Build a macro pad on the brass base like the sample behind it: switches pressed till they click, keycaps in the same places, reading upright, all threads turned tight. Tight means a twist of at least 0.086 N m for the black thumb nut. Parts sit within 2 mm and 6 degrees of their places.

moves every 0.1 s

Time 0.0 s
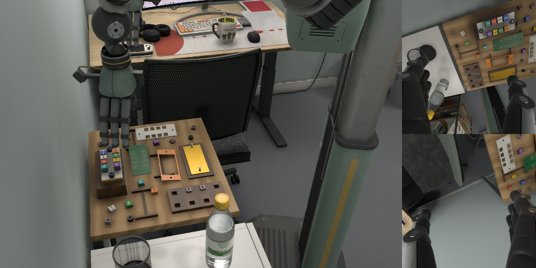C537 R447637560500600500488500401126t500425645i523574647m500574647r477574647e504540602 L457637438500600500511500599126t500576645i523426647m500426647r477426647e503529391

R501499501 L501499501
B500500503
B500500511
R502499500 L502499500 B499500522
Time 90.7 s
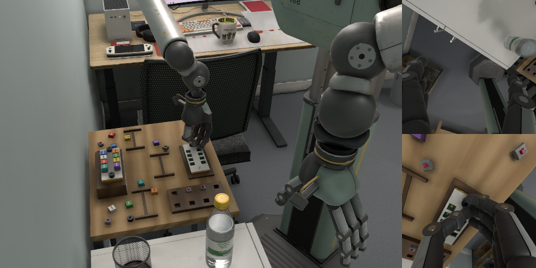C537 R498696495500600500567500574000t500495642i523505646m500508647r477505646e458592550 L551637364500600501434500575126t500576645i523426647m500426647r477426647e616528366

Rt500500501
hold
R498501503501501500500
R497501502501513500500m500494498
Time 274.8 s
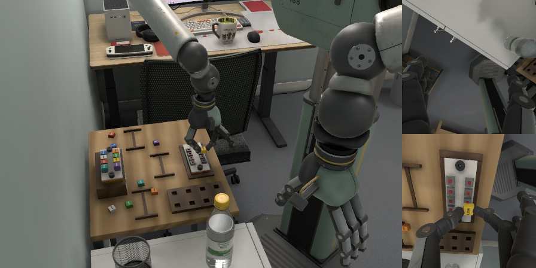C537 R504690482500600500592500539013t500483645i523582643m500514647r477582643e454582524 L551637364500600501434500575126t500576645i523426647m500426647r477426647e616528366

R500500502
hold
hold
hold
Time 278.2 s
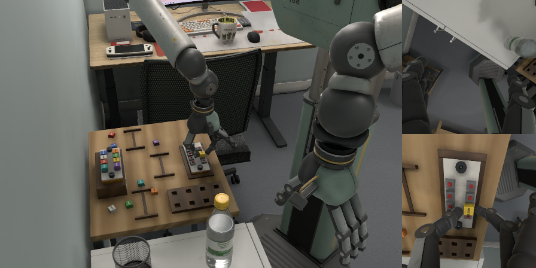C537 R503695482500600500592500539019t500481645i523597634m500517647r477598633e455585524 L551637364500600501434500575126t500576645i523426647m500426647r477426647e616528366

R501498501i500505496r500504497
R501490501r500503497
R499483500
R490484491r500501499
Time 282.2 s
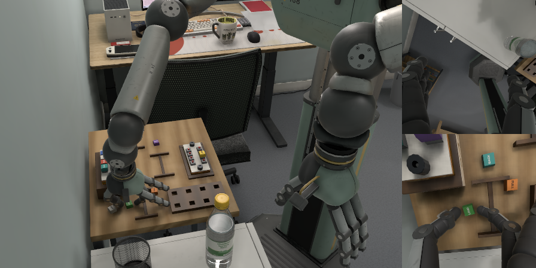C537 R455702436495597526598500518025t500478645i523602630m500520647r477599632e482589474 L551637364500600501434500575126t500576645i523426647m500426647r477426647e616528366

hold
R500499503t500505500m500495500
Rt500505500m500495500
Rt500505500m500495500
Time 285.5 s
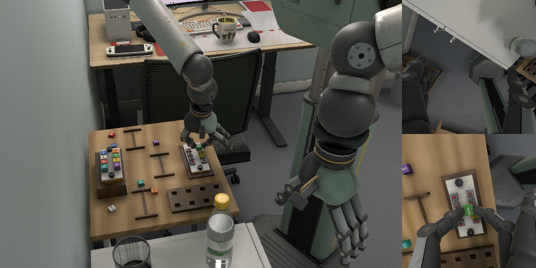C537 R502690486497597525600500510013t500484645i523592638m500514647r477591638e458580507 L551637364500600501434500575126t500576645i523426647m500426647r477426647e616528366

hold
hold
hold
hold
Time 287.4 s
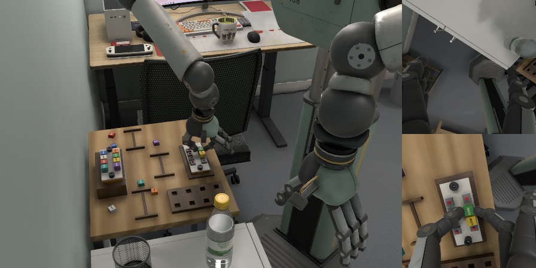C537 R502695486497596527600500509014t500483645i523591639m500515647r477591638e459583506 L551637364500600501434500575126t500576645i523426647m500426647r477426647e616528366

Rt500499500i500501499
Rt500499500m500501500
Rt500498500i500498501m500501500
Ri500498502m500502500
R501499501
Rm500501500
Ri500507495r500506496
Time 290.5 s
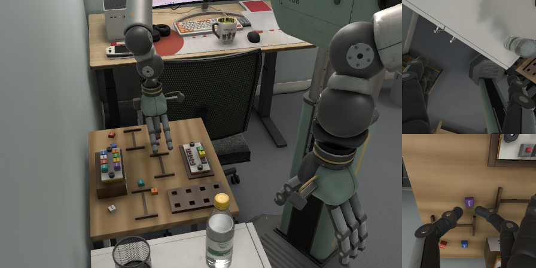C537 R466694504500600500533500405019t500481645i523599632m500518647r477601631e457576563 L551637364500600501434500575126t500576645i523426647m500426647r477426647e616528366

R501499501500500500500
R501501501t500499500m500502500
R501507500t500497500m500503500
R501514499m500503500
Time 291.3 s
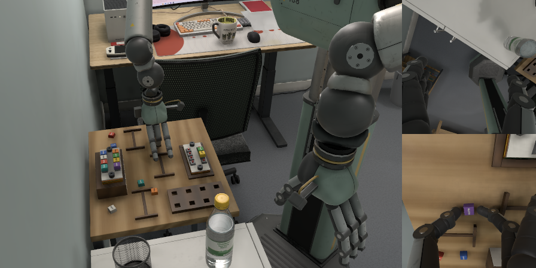C537 R466701504500600500533500405025t500478645i523599632m500521647r477601631e457580560 L551637364500600501434500575126t500576645i523426647m500426647r477426647e616528366

R501502500
Re498499495
Rm500501500
hold
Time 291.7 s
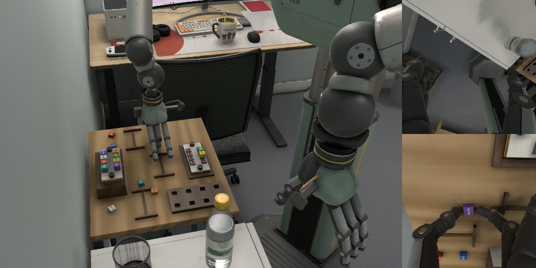C537 R466701503500600500533500405025t500477645i523599632m500520646r477601631e457579559 L551637364500600501434500575126t500576645i523426647m500426647r477426647e616528366

Rt500502500i500503497m500499500r500502498
R501500501t500505500m500496500
R501499501
Rt500505500m500496500
Rt500505500m500496500
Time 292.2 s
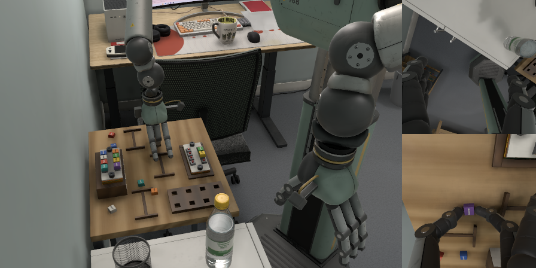C537 R466701504500600500533500405018t500481645i523599633m500517646r477600632e457579559 L551637364500600501434500575126t500576645i523426647m500426647r477426647e616528366

Rt500505500m500496500
Rt500505500m500495500
Rt500502499m500497499
Rt500505498i500501499m500492497r500499500
R501500500i500498502m500492496r500497503
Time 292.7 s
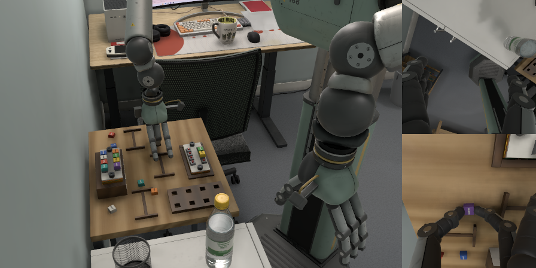C537 R466701504500600500533500405013t500484645i523598633m500515647r477599632e457579559 L551637364500600501434500575126t500576645i523426647m500426647r477426647e616528366

Rt500506498i500496503m500491497r500495504
Ri500496503r500496503
Ri500496503r500496503
R501498500i500495503r500496503
R501490501
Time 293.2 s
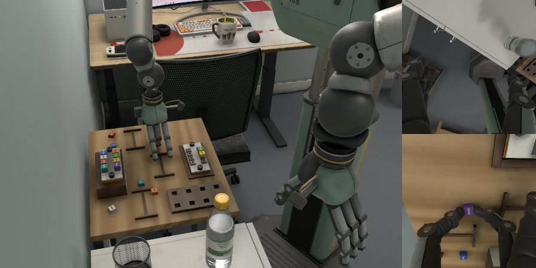C537 R466701503500600500533500405013t500484645i523592638m500514647r477593638e457579559 L551637364500600501434500575126t500576645i523426647m500426647r477426647e616528366

R502481500500498500500
R510476494500490500500i500495503
R521474487500480500500
R531475479500468500500i500495503r500501499
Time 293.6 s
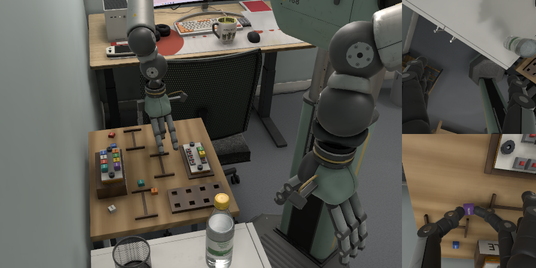C537 R470692501500600500547500411013t500484645i523587641m500514647r477591639e456576560 L551637364500600501434500575126t500576645i523426647m500426647r477426647e616528366

R539479473500458500500e490493464
R543487470501451501500
R544495470501449501500i500498501r500498501
R544503471501451500500r500496502
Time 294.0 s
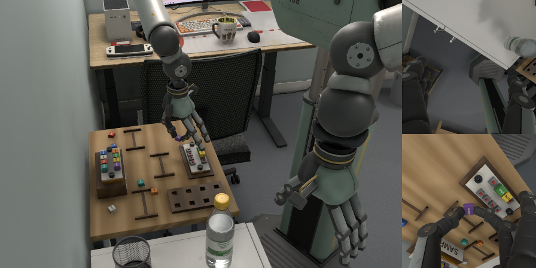C537 R488686489499600500592501462013t500484645i523584642m500514647r477591639e453575541 L551637364500600501434500575126t500576645i523426647m500426647r477426647e616528366

R543508472500455499500
R537510476500462499500i500499500r500496502e505511449
R529510482500471500500r500495502e506509459
R516506491500483500500e505506477
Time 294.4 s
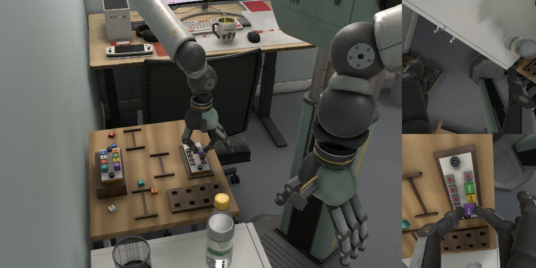C537 R504690478500600500598500519013t500484645i523582643m500514647r477585641e455580519 L551637364500600501434500575126t500576645i523426647m500426647r477426647e616528366

R505502498e502502493
Re500500501
hold
R500500501
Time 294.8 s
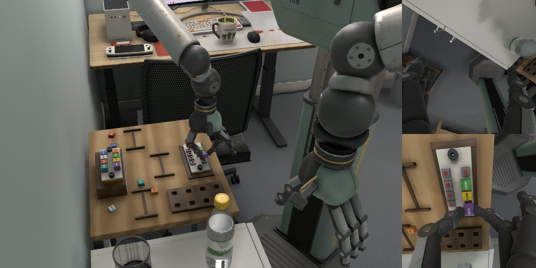C537 R505691477500600500597500524013t500484645i523582643m500514647r477582642e455581517 L551637364500600501434500575126t500576645i523426647m500426647r477426647e616528366

R499505500499500500500
R498510501
R499509501
R500506501
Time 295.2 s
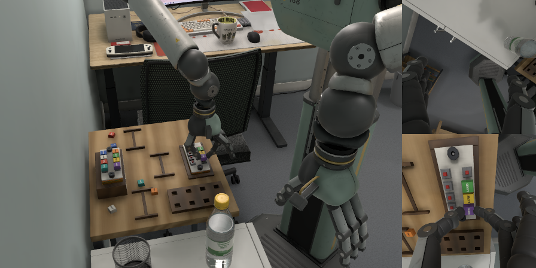C537 R504694477500600500597500524013t500484645i523582643m500514647r477582642e455583518 L551637364500600501434500575126t500576645i523426647m500426647r477426647e616528366

hold
hold
hold
hold
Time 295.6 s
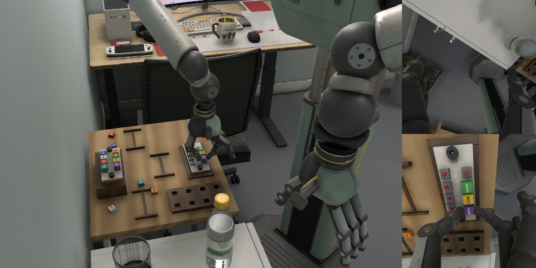C537 R504694477500600500597500524013t500484645i523582643m500514647r477582642e456583518 L551637364500600501434500575126t500576645i523426647m500426647r477426647e616528366

R500499501
hold
hold
Rt500504499m500493498
Rt500501499m500498499
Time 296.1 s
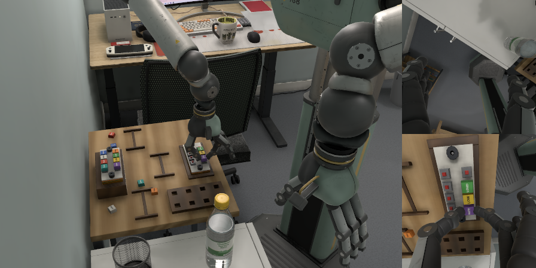C537 R504694477500600500597500524013t500484645i523582643m500515647r477582642e456583518 L551637364500600501434500575126t500576645i523426647m500426647r477426647e616528366

Rt500499500m500501500
hold
Rt500499500
Rt500499500m500501500
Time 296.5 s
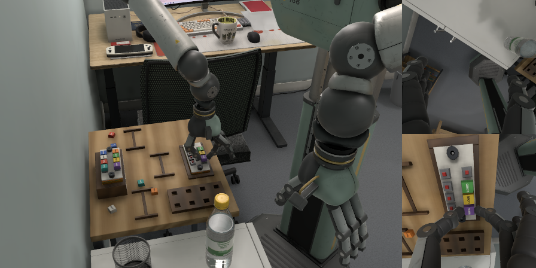C537 R504694477500600500597500524016t500483645i523582643m500516647r477582642e456583518 L551637364500600501434500575126t500576645i523426647m500426647r477426647e616528366

Rt500498500m500502500
Rt500498500
Ri500503499r500503499
Ri500511494r500510494
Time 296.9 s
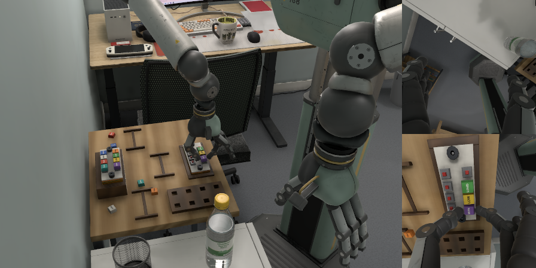C537 R504694477500600500597500524019t500481645i523583642m500518647r477583642e456583518 L551637364500600501434500575126t500576645i523426647m500426647r477426647e616528366

Ri500513492m500499500r500512493
Ri500513491r500512492
Ri500510492r500509493
Ri500507494r500508494
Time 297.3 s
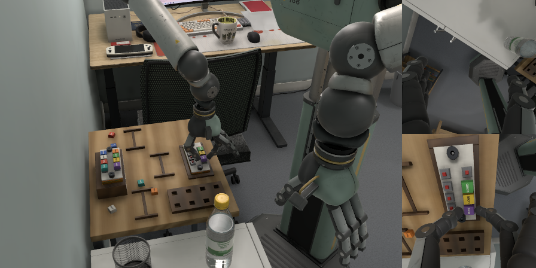C537 R504694477500600500597500524019t500481645i523598633m500517647r477596634e456583518 L551637364500600501434500575126t500576645i523426647m500426647r477426647e616528366

Ri500505496
R501498501r500504497
R501490501
R499483500
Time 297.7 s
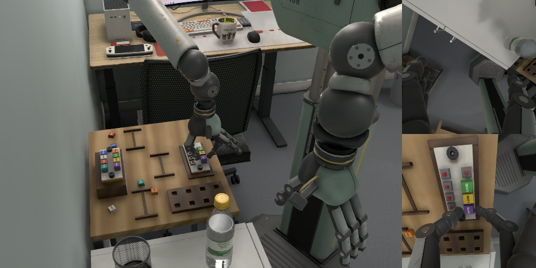C537 R504693477500600500597500524019t500481645i523603629m500517647r477602630e455582518 L551637364500600501434500575126t500576645i523426647m500426647r477426647e616528366

R490483492500501500500
R480488483500504500500e498487498
R471494476500515500500e499488495
R467498471500526500500e500496495
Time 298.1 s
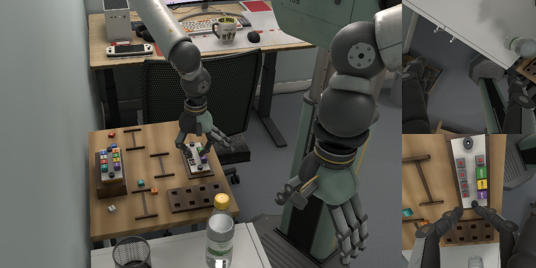C537 R496688470500600500599500514019t500481645i523603629m500517647r477602629e454577518 L551637364500600501434500575126t500576645i523426647m500426647r477426647e616528366

R464499469500528500500e501500494
R463499470500525500500e502500491
R462498469499523500500e503499487
R463498468499522500500
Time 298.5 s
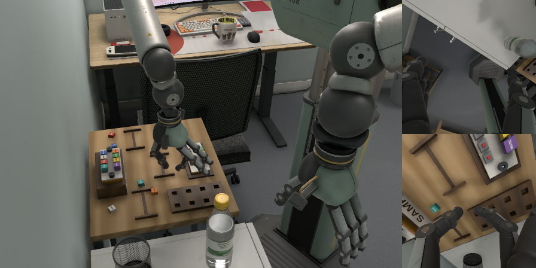C537 R480688456500600500597500475019t500481645i523603629m500517647r477602629e455576514 L551637364500600501434500575126t500576645i523426647m500426647r477426647e616528366

R463499468500522501500
R463499468500523501500
R463499470499526500500
R463500472499527500500
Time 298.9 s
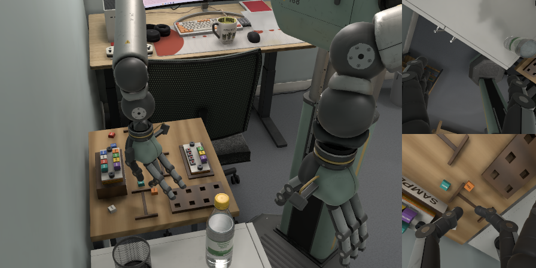C537 R464688442500600500582500443019t500481645i523603629m500517647r477602629e458579506 L551637364500600501434500575126t500576645i523426647m500426647r477426647e616528366

R462505475500518501500
R461510479500506501500
R466511485
R474511492
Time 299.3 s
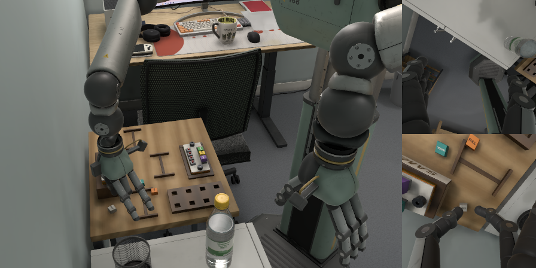C537 R448692432501600501572500430019t500481645i523603629m500517647r477602629e464582495 L551637364500600501434500575126t500576645i523426647m500426647r477426647e616528366

R485507498
R495501501499500501500
hold
hold
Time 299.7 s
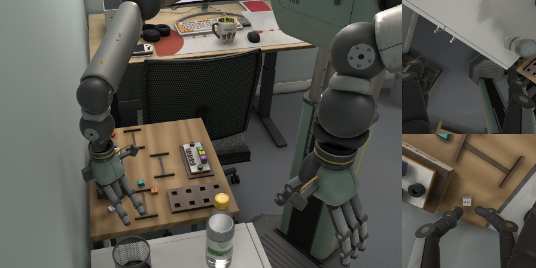C537 R444694431500600500572500430019t500481645i523603629m500517647r477602629e465584492 L551637364500600501434500575126t500576645i523426647m500426647r477426647e616528366

R500507503t500499500m500501500
R499515504t500496500m500504500
R500517504
R499514503
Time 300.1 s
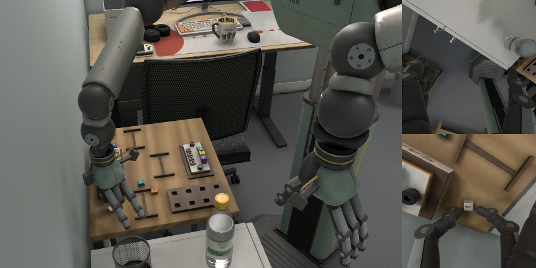C537 R444699432500600500572500430024t500479645i523603629m500520647r477602629e467587492 L551637364500600501434500575126t500576645i523426647m500426647r477426647e616528366

R500510502
R501506502
hold
hold
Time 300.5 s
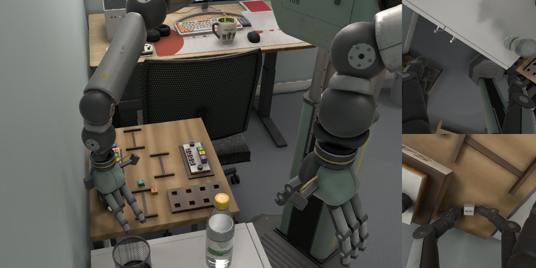C537 R444702432500600500572500430026t500477645i523603629m500521647r477602629e468589490 L551637364500600501434500575126t500576645i523426647m500426647r477426647e616528366

hold
R501499502t500502500m500498500
R501498502t500505500m500494500
hold
Rt500505500m500494500
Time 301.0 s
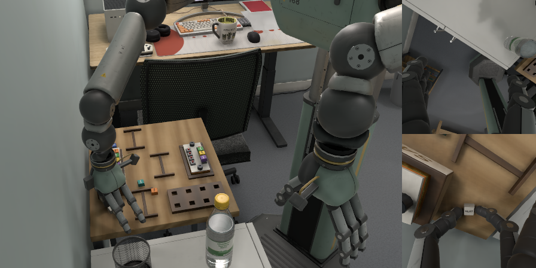C537 R444702432500600500572500430019t500480645i523603629m500517647r477602629e468589491 L551637364500600501434500575126t500576645i523426647m500426647r477426647e616528366

Rt500505500m500494500
Rt500505500m500494500
Rt500502499m500496498
Rt500505498i500498502m500492496r500496503
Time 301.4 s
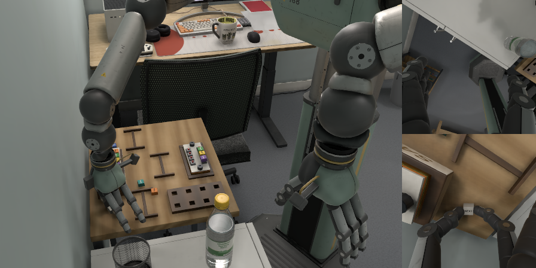C537 R444701432500600500572500430014t500483646i523603629m500514648r477602629e468589491 L551637364500600501434500575126t500576645i523426647m500426647r477426647e616528366

Rt500505497i500494505m500491495r500494505
Rt500507498i500492506m500490497r500494505
Ri500493506m500491497r500494505
Ri500494505r500494505
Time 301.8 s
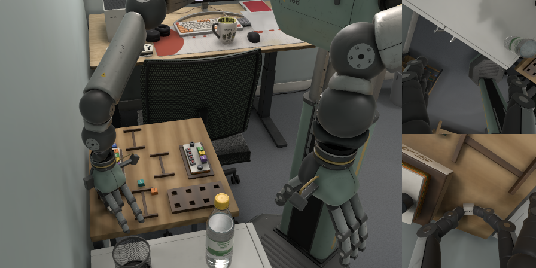C537 R444702432500600500572500430012t500483645i523595635m500513647r477596635e468589491 L551637364500600501434500575126t500576645i523426647m500426647r477426647e616528366

Ri500493505r500493505
Ri500496503r500494504
hold
Ri500499500r500496502
Ri500501500r500496502
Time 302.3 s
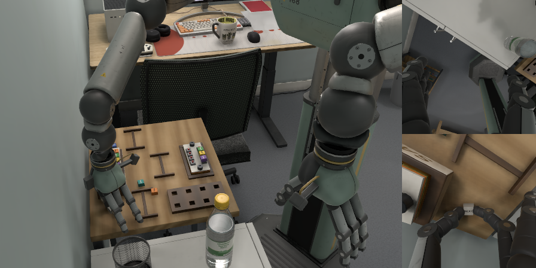C537 R444702432500600500572500430012t500484645i523590639m500514647r477588640e468589491 L551637364500600501434500575126t500576645i523426647m500426647r477426647e616528366

hold
Ri500497502r500496502
hold
R501494502
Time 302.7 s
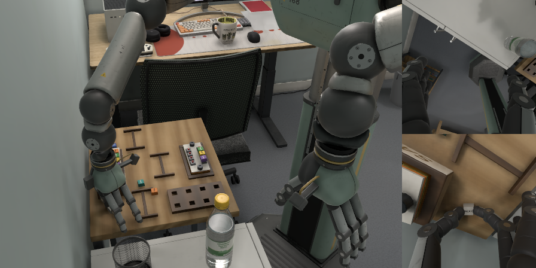C537 R444701432500600500572500430012t500484645i523587641m500514647r477583642e468589491 L551637364500600501434500575126t500576645i523426647m500426647r477426647e616528366

R501485502e496489501
R505479506500496500500
R512478514500488500500
R519480522500476500500
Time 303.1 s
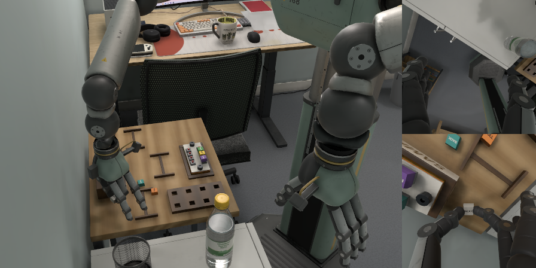C537 R447693436499600500580500440012t500484645i523586641m500514647r477583643e463583496 L551637364500600501434500575126t500576645i523426647m500426647r477426647e616528366

R525481527500462500500
R530483532501453500500
R533485535501450499500e488476524
R534489536501450499500e491477521
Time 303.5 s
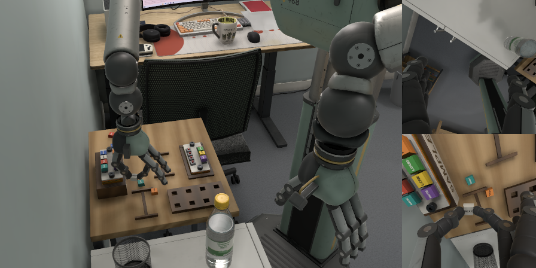C537 R460686450500600500600500506012t500484645i523586641m500514647r477583643e456572509 L551637364500600501434500575126t500576645i523426647m500426647r477426647e616529366

R533494534501450499500e495482516
R532498533500449499500e495493519 Le496499499
R532501534500449500500e496501519
R533502535501449500500e496506521
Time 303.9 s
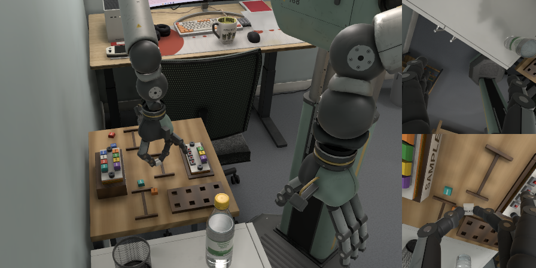C537 R474685464500600500568500573012t500484645i523586641m500514647r477583643e453568518 L551637364500600501434500575126t500576645i523426647m500426647r477426647e616529366

R533501534501449500500e497504518
R535507537501449499500e498508517
R535509537500450499500e500513517
R533510534500454499500e500518519
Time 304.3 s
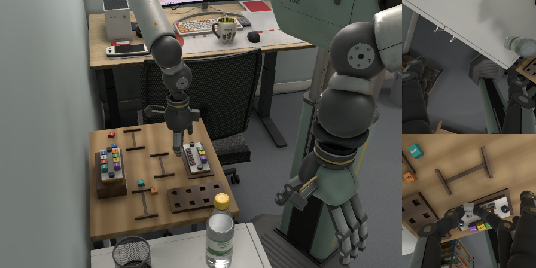C537 R488688479500600500500500600012t500484645i523586641m500514647r477583643e452571527 L551637364500600501434500575126t500576645i523426647m500426647r477426647e616528366

R527508527500462500500e501519516
R518505519500474500500
R508502508500489500500
hold
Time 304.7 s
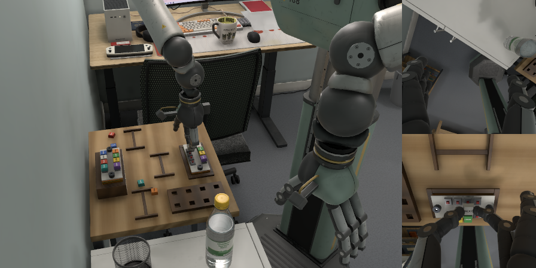C537 R494690486500600500469500595012t500484645i523586641m500514647r477583643e453576531 L551637364500600501434500575126t500576645i523426647m500426647r477426647e616528366

R500499500500500500500
hold
hold
R500506500
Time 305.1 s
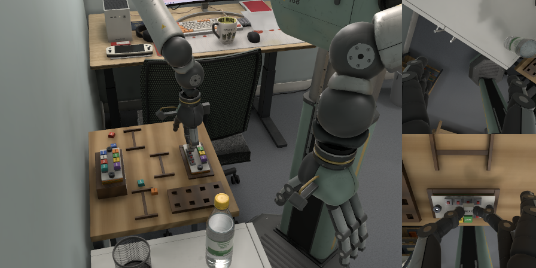C537 R494690485500600500469500595012t500484645i523586641m500514647r477583643e453576531 L551637364500600501434500575126t500576645i523426647m500426647r477426647e616528366

R499512500
R500511500500499500500
R500506500
hold
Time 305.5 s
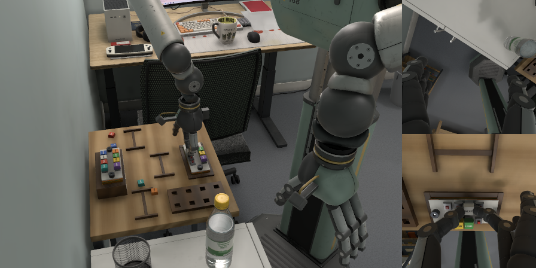C537 R494694485500600500468500595012t500484645i523586641m500514647r477583643e453579530 L551637364500600501434500575126t500576645i523426647m500426647r477426647e616528366

hold
hold
R500500502
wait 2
Rt500505498m500493498
Rt500502499m500498499
